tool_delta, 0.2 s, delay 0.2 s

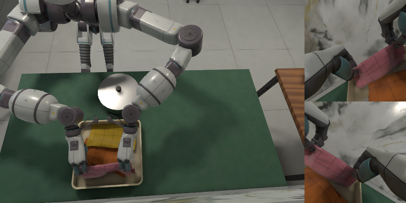R -262 933 92, 7 88 -46, 11 -47 -88, 0, tips 22 51 152, 28 69 154, 6 64 152. L -77 935 106, 0 88 -47, 1 47 88, 0, tips 23 -53 151, 28 -71 155, 6 -65 153. Base. Camera 1850, 5 90 42, 100 -5 0

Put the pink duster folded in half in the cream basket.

R501475505500499500500t503525489i501481492m500496498 L501524504500500500500t502478490i502520492m500505498 B500500500
